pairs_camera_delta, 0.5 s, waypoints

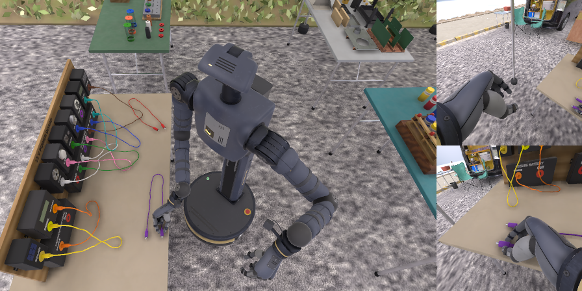R -269 403 1229, 0 98 19, -100 2 -8, 3, tips 15 33 124, 17 57 126, 7 44 65, -10 41 58, -21 40 52. L 92 400 878, -54 30 78, 36 -76 54, 14, tips 15 -26 125, 15 -67 125, 7 -43 74, -10 -40 66, -21 -39 60. Base. Camera 2057, 6 -56 -82

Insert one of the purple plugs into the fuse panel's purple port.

R: position x=-54 y=-84 z=-40 grip=-3 thumb thumb_x=+1 thumb_y=+8 thumb_z=-2 index index_x=+0 index_y=-7 index_z=-2 middle middle_x=+0 middle_y=+1 middle_z=-1 ring ring_x=-1 ring_y=+2 ring_z=-1 little little_x=+0 little_y=+1 little_z=-1 | L: position x=+0 y=+0 z=+0 grip=-1 thumb thumb_x=+0 thumb_y=+0 thumb_z=+0 index index_x=+0 index_y=+0 index_z=+0 middle middle_x=+0 middle_y=+0 middle_z=+0 ring ring_x=+0 ring_y=+0 ring_z=+0 little little_x=+1 little_y=+0 little_z=-1 | base forward=+0 left=+0 turn_left=+0.0
